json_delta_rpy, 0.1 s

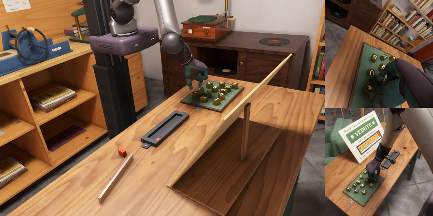R 491 -49 70, 0 0 -100, 31 95 0, 19, tips 15 23 124, 16 71 125, 6 44 74, -10 40 67, -21 39 60. Base. Camera 1025 -912 528, -57 67 -48, 79 61 -9

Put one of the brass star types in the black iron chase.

{"arm": {"position": {"x": -0.1, "y": 0.0, "z": -7.2}}}
